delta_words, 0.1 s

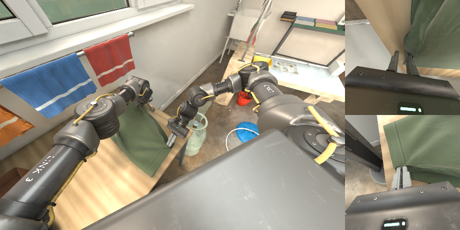R -15 584 255, -45 71 -55, -77 0 63, 4. L -210 584 542, -30 84 46, -83 0 -55, 20. Base. Head -25 53. Camera 610, 0 79 61, 100 0 0

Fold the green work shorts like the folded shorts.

R left 9 near 3 ccw 2 open 2 L left 6 near 2 ccw 1 B501500490
